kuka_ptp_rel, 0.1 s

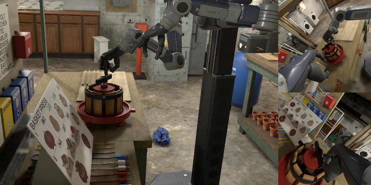R joints -69 31 43 96 -23 -67 5, 513 76 208, 21 13 -97, 94 26 24, 0, tips 21 44 80, 17 51 125, 6 43 75, -10 40 66, -22 38 60. L joints 97 97 -79 114 119 -65 -31, 369 304 350, -1 0 -100, -70 72 1, 66, tips 15 -31 124, 21 -81 125, 4 -145 110, -15 -129 111, -32 -113 97. Torso joints 730. Base. Camera 751 1437 621, -26 -90 -34, -96 27 4

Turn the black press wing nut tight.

R: PTP_REL {A1 -1.01, A2 1.02, A3 -0.94, A4 -1.71, A5 -2.11, A6 0.36, A7 2.28}
L: PTP_REL {A1 -0.06, A2 -0.02, A3 -0.04, A4 -0.08, A5 -0.02, A6 -0.01, A7 -0.03}
L: GRIP(66.0)
